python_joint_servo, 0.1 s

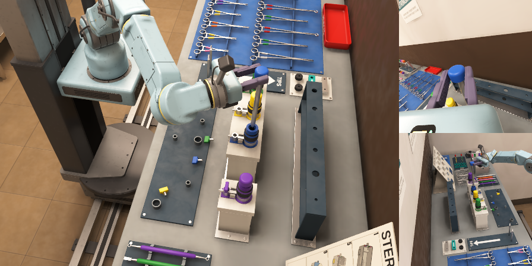R joints 49 44 -5 61 69 102 43, 619 -403 354, 87 48 8, 49 -87 0, 28. Torso joints 492. Base. Camera 607 -1026 917, -12 62 -77, 98 19 0
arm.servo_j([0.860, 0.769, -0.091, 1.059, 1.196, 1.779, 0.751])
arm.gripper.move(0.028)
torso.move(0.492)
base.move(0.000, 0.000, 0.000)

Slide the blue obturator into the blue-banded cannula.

arm.servo_j([0.861, 0.771, -0.087, 1.070, 1.195, 1.780, 0.737])
arm.gripper.move(0.000)
